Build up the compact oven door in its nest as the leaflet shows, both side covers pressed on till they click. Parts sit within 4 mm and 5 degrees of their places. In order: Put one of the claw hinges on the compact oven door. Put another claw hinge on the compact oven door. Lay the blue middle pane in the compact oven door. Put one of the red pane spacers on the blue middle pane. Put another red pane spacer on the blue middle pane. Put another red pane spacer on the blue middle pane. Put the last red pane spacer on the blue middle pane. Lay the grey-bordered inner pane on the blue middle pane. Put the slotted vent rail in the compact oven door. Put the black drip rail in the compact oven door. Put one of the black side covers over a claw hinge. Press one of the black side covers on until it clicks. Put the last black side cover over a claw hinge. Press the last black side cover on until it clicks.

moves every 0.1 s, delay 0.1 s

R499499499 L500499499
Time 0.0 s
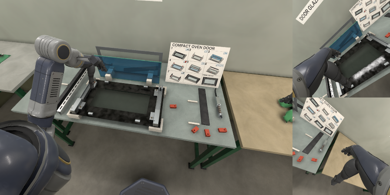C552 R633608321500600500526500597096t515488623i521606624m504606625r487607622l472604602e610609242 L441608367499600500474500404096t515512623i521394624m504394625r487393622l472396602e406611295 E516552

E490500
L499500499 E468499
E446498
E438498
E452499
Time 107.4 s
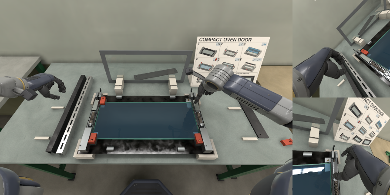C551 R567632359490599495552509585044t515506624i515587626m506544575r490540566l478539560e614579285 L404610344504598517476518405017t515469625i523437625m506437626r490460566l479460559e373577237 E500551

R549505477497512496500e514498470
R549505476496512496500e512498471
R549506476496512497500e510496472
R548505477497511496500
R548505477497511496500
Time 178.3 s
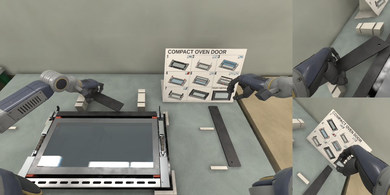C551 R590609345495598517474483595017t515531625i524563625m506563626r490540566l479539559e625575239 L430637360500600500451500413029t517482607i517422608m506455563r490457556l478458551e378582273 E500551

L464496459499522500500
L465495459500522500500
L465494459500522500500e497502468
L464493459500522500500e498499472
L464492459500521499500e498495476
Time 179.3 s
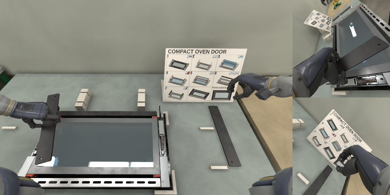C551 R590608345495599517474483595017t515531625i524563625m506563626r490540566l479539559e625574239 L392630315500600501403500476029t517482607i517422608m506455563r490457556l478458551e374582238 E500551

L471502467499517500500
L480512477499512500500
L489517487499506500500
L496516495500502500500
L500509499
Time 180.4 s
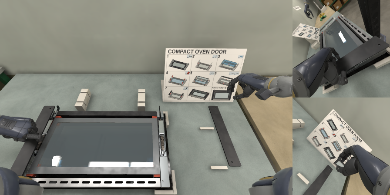C551 R590608345496599517474483595017t515531625i524563625m506563626r490540566l479539559e625574239 L381636303501600500400501499029t517482607i517422608m506455563r490457556l478458551e375582234 E500551

hold
L501499499
hold
hold
hold
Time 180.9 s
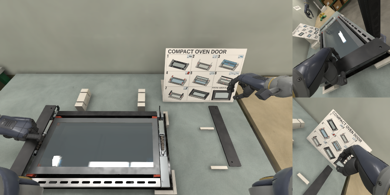C551 R590609345496599517474483595017t515531625i524563625m506563626r490540566l479539559e625574239 L381636303501600500400501499029t515483608i517422608m506455563r490457556l478458551e375582234 E500551

hold
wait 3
L500502499498500501500
L500505499497499501500
L500506499496498500500
L500507498496498500500t501491498
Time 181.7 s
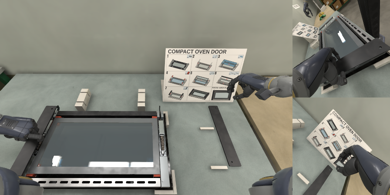C551 R590609345496599517474483595017t515531625i524563625m506563626r490540566l479539559e625574239 L381638303500600497400500498029t514483608i517422608m506455563r490457556l478458551e375582236 E500551

L501509498
L501510499e500501502
L500508499
L500506499
L501505499
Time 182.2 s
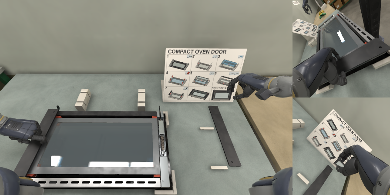C551 R590609345496599517474483595017t515531625i524563625m506563626r490540566l479539559e625574239 L381643302500600494400500497029t515483608i517423608m506455563r490457556l478458551e375583237 E500551

L500504499
L500502499
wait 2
Lt501493498i500507498
L500501499t500498500i500503500
L500500499t500501500i500499500
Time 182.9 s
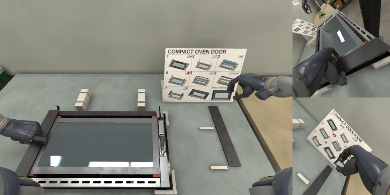C551 R590609345495598517474483595017t515531625i524563625m506563626r490540566l479539559e625574239 L381644302500600494400500497030t515484607i517422608m506455563r490457556l478458551e375584237 E500551

Lt500502501i500498502
L500498499t499504503i500496504
L500496499t499504503i500496505
L500494499t499504504i499498503m500501502r500501501l500501501
L500494499t500502502m500501506r500502504l500500503
Lt501500501l500501504
Lm500500506r500503504l501503504
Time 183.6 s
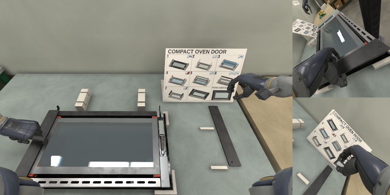C551 R590609345496598517474483595017t515531625i524563625m506563626r490540566l479539559e625574239 L381642302500600494400499497037t514489612i516418613m506456565r490458558l478459552e375583236 E500551

Lm500500506r500501505l501502504
hold
Lt501496495i501504495m500500503r500499504l501500503
L501499499t502489495i502511495
L501499499502500500500t500497500i500502500r500500501
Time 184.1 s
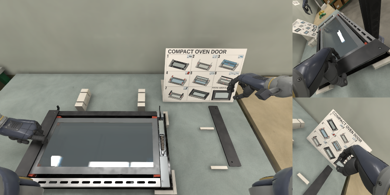C551 R590609345496599517474483595017t515531625i524563625m506563626r490540566l479539559e625574239 L381642302500600494400500497034t515487611i516419612m506456573r490460565l479461558e375583236 E500551

L500498499503501500500t500499499i499501499
L500498499504502500500t500499498i500504498
Lt501494497i500501497
L501499500502500500500t501496499i501504500
Lt500500499i500502500
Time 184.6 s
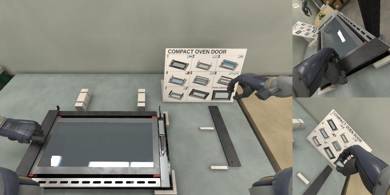C551 R590609345496598517474483595017t515531625i524563625m506563626r490540566l479539559e625574239 L381641302500600498400500499023t516480607i517427607m506456574r490460566l479461559e375583235 E500551

Lt500499499i501505499m500500498r500500498l500500499
L500500499t500501500i500501500m500500501r500500501l500500501
Lt500499500i500503499m500501500r499500500l500500499
L500501499t501499501i500499501m500500501r500500501l500500501
L500502499t500498500i500502500l500500499
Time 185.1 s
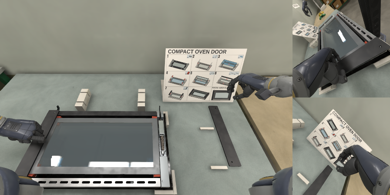C551 R590609345496599517474483595017t515531625i524563625m506563626r490540566l479539559e625574239 L381641303500600499400500498020t517478606i517430607m506456574r490460566l479461559e375584234 E500551

L500503499t500499500i500499500l500500501
L500505499i500499500
L501506499
L501506499
L500506499
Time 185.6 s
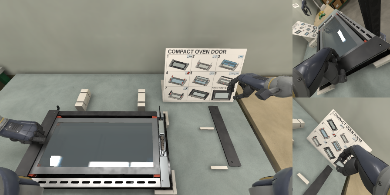C551 R590609345496599517474483595017t515531625i524563625m506563626r490540566l479539559e625574239 L381643303500600499400500498018t517477606i517430607m506456574r490460566l479461560e376585235 E500551

L500509499
L500510499t500500501
L500512499i499499502
L500512499500501499500i499498503e500501502
L500513499e501503501
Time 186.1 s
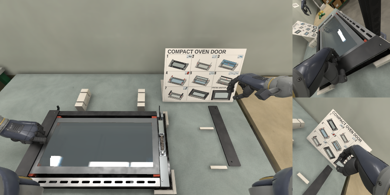C551 R590609346495598517474483595017t515531625i524563625m506563626r490540566l479539559e624575240 L381644303499600500400499498018t517476605i517430606m506456574r490460566l479461560e375585235 E500551

Lt500499501i499500502l500500499e501504501
Lt500497501i500503501m500500498r500500498l500500498
Lt501494500i501505500m500500497r500500497l501500497
Lm500500497
Lm500500497r500500497l501499497
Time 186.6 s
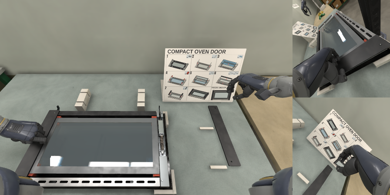C551 R590609346495598517474483595017t515531625i524563625m506563626r490540566l479539559e624575240 L381644303500600500400500499016t517475604i517431605m506456572r490460564l479461558e375585236 E500551

Rt500495501i500506502m500496497 Li500504501m500500497r500500497
Rt500483502i498520503m499485485
Rt500468501i495533501m499479467 Li500504501m500500497r500500497l500500498
Rt500464498i495534497m499486457
Rt500473496i494522495m501496467 Lm500500497r500499497l500500498
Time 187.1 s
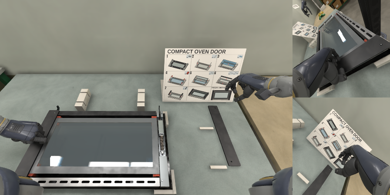C551 R590609346495598517474483595045t515507627i521590628m505544600r490540566l479539559e624575240 L381644303500600500400500499013t517473603i518432605m506456567r491460560l479460554e375585236 E500551

Rm501501483
Ri497504498m501501494 Lm500500497l500499498
Lr499499499
R498500500t500504501i499497500 L498511498m500499498
R498502498500497500500t500512501i499489500 L498505498t500501502i500501502m500500502r500500501l500500501
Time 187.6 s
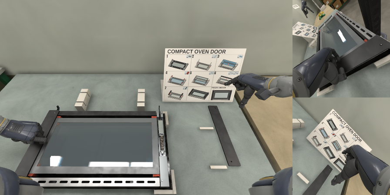C551 R590609346495598517474483595070t515488623i515601625m506543574r490540566l479539559e624575240 L381644303500600500400500499012t517471603i518432605m506456564r490459557l479459552e375585236 E500551

R498506497500493499500t501516500i500491500 L498499498t499507504i499496503m500500506l501501505
R499508495499490499500t500513497i500494498 L498491498t499508503i499492502r500501506l500501504
R501511493499489499500t500510491i500493489 L499482499t499509503i499492502m500500506
R502513491499487498500t500505494i500496493 L501470500500499500500t500506500m500500506l500500502
R503516490499484498500t500502495i500497492 L503463502500497500500r500500502e496483498
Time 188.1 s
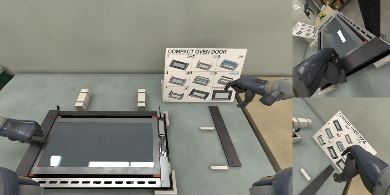C551 R591613343495599515459484590041t515508619i515585620m506543574r490540566l479539559e624580238 L382639303500600500400500499024t516480607i516425608m506456571r490460562l478460556e375582234 E500551

R503518489498482498500t500503498i500499500 L509467513501487499500t500501499r500500502l500500502e497487498
R502520489498482498500t500507497i501494500m500500498r500500498l500500499 L515475524502478497500r500500502l500500502
R502520489498481498500t498501499i500500499m499500500r500501500l500500501e498508505 L517481529503473497500r500500502
R502520489498481498500t500498499m500500501r500500501l500500501e499506507 L517484530503472497500
R502520489499481497500m500500501r500500501e499506508 L518484530503472496500
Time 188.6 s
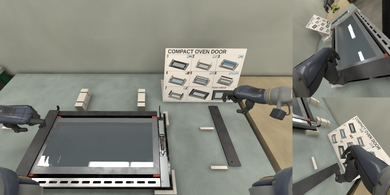C551 R592623338494599510433489574034t515513615i515581617m506544573r490540565l479539559e622585240 L387625312502600502405503470026t516482606i516425608m506456574r490460565l478460559e374579233 E500551

R502520488499480498500e499506509 L519484530503472496500l501501501
R502519488498480498500 L519484530503471497500
R502519489498481497500 L518485530503471497500
R502520489498481497500 L518485530503472497500e497489503
R502520489498481498500 L518485530503473497500e495482507
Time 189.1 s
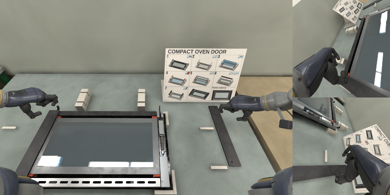C551 R593633332496600505411494545039t515510614i515584616m506544574r490540566l479539560e622587244 L397616330505599509433510426026t516482606i516424608m506456574r490460566l479461560e374579232 E500551

R502520489498481498500 L517486527502475497500
R502520489498481498500 L514488523502478498500
R501521490499483498500 L510492517502483498500
R501522492499486498500e499502510 L507494510502489499500
R501521493499490498500e499502509 L503497504501495499500
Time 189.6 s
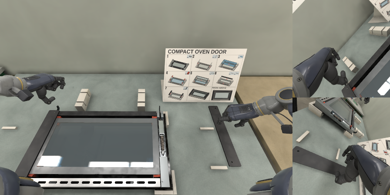C551 R594645326498600501401498511039t515510614i515584616m506544574r490540566l479539560e621590250 L404610344504599515471516406026t516482606i516424608m506456574r490460566l479461560e372569237 E500551

R501519495499493499500e498504507 L501499500
R500518497
R500516499500499500500
R500513499
R500510499
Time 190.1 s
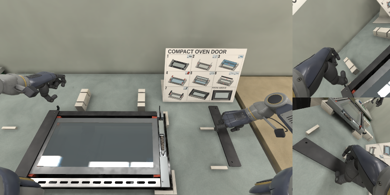C551 R594656324500600500400500500039t515510614i515584616m506544574r490540566l479539560e620592254 L405609345505599516475517405026t516482606i516424608m506456574r490460566l479461560e372568238 E500551

R500509499
R500509499
R500508499
R500507500
R500507500
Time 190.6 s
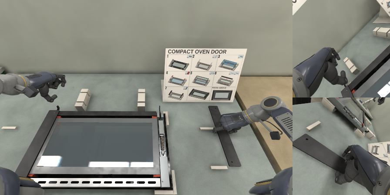C551 R595660324500600500400500500039t515510614i515584615m506544574r490540566l479539560e619595254 L405609345505599516475517405026t516482606i516424608m506456574r490460566l479461560e372568238 E500551

R500507499
Rt499500501
hold
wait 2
Rt499500502 L502499500
Ri500500502
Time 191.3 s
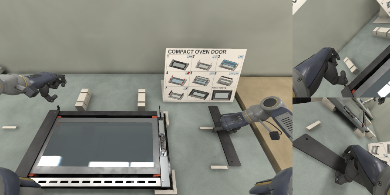C551 R595660325500600500400500500039t515510614i515584615m506544574r490540566l479539560e619595255 L405609346505599516475517405026t516482606i516424608m506456574r490460566l479461560e372568239 E500551

hold
hold
hold
R501508500t501506493i501496493
hold
Ri501495493
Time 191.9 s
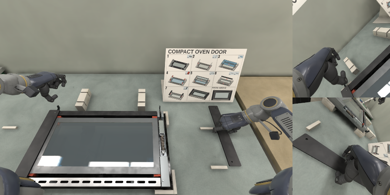C551 R595661325500600500400500500035t515512611i516581612m506544574r490540566l479539560e619595255 L406609346505599516475517405026t516482606i516424608m506456574r490460566l479461560e372568239 E500551

Rt499498502i500495497
Rt500501500i500499500
Rt500505499i500497500m500500499r500500499l500500499
R500501499500500500500t500506498m500500497r500500497l500500497
R500501499i500497500
